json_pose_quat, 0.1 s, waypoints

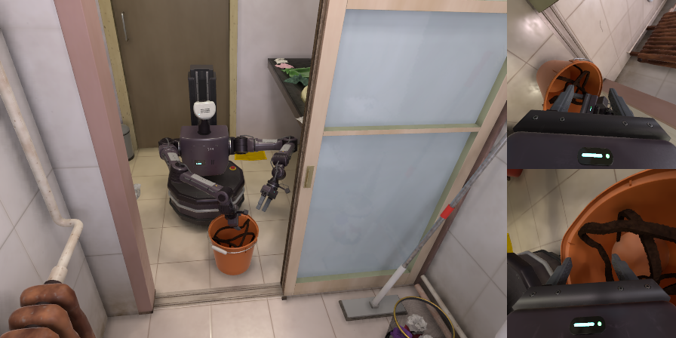R 458 176 255, -38 36 -85, 89 -11 -44, 76. L 535 287 415, 48 -49 -73, 51 -52 69, 66. Camera 1818 22 1556, -82 13 -56, 13 99 4
{"right": {"position": [0.458, 0.176, 0.255], "rotation": [0.269, -0.745, -0.609, 0.035], "gripper": 0.076}, "left": {"position": [0.535, 0.287, 0.415], "rotation": [0.341, 0.860, 0.351, 0.142], "gripper": 0.066}}

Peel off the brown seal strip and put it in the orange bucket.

{"right": {"position": [0.457, 0.176, 0.258], "rotation": [0.288, -0.746, -0.599, 0.046]}, "left": {"rotation": [0.337, 0.862, 0.351, 0.141]}}
